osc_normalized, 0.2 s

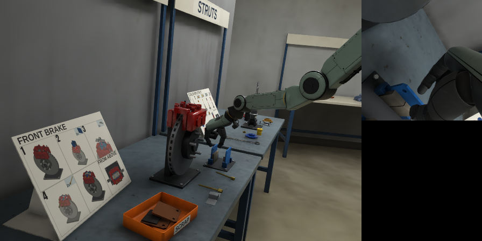R 783 -72 816, 13 -32 -94, 91 42 -2, 12, tips 19 34 149, 21 78 150, 8 53 89, -13 48 79. Base. Camera -88 1060 1241, 69 -69 -22, -69 -71 9

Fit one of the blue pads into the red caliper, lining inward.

[-0.001, -0.001, -0.041, 0.000, 0.000, 0.000, 0.80, 0.000, 0.000, 0.000, 0.000, 0.000, 0.000, 0.000, 0.000, 0.000, 0.000, 0.000, 0.000, 0.000, 0.000, 0.000]
